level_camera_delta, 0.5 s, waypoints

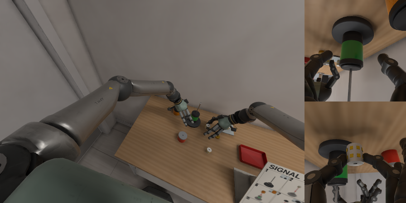R 389 700 411, -54 82 21, -36 0 -93, 21, tips 0 -20 144, 23 79 145, 0 18 146, -23 77 145. L 253 671 506, 58 82 0, 0 -1 100, 78, tips 0 49 145, 23 -103 129, 0 -47 147, -23 -102 129. Base. Camera 777, 0 74 68, 100 0 0

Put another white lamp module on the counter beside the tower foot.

R502525498501497499486t500518493i500500500m500473488r500501500 L505498496500504500501t500500500i500500500m500501500r500500500 B500500500
